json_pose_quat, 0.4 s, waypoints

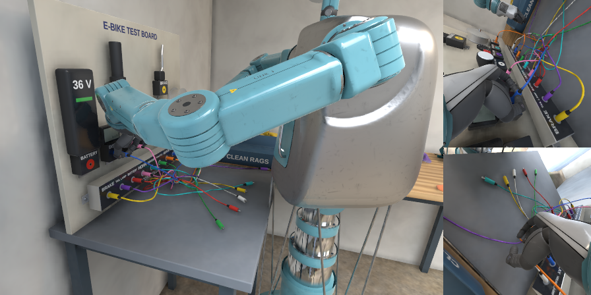R 364 -317 80, 12 -31 -94, 7 95 -31, 12, tips 17 28 106, 17 66 107, 6 43 74. L 585 41 170, 40 -5 -91, 13 99 0, 0, tips 17 -36 106, 19 -56 109, 6 -44 63. Base. Camera 254 706 429, 7 -95 -30, -100 -8 4
{"right": {"position": [0.364, -0.317, 0.080], "rotation": [0.063, 0.024, 0.985, -0.158], "gripper": 0.012, "thumb": [0.017, 0.028, 0.106], "index": [0.017, 0.066, 0.107], "middle": [0.006, 0.043, 0.074]}, "left": {"position": [0.585, 0.041, 0.170], "rotation": [0.207, 0.063, 0.976, -0.013], "gripper": 0.000, "thumb": [0.017, -0.036, 0.106], "index": [0.019, -0.056, 0.109], "middle": [0.006, -0.044, 0.063]}, "base": [0.000, 0.000, 0.000]}

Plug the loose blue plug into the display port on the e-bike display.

{"right": {"position": [0.363, -0.317, 0.080], "rotation": [0.064, 0.024, 0.985, -0.158], "gripper": 0.013, "thumb": [0.018, 0.028, 0.107], "index": [0.017, 0.067, 0.107], "middle": [0.006, 0.044, 0.073]}, "left": {"position": [0.593, 0.042, 0.176], "rotation": [0.207, 0.063, 0.976, -0.012], "thumb": [0.021, -0.058, 0.091], "index": [0.024, -0.033, 0.090]}, "base": [-0.001, 0.000, 0.000]}
